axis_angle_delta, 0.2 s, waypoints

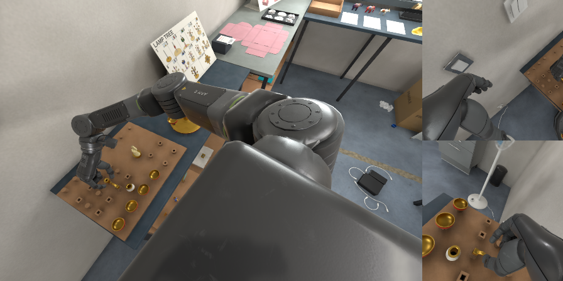R 472 -16 85, -17 -2 -98, -14 99 0, 13, tips 15 27 124, 16 67 125, 7 44 74, -10 40 66, -21 40 59. L 445 244 541, -26 0 -97, -97 0 26, 96, tips 15 12 123, 21 -106 124, 4 -106 125, -13 -107 122, -28 -104 102. Base. Head -55 57. Camera 34 -56 699, 31 -45 -84, -82 -58 0

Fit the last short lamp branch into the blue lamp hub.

right position: -1.0 -0.3 -1.8; thumb: 0.0 0.0 0.0; index: 0.0 0.0 0.0; middle: 0.0 0.0 0.0; ring: 0.0 0.0 0.0; little: 0.0 0.0 -0.1
base: 0.0 0.0 0.0
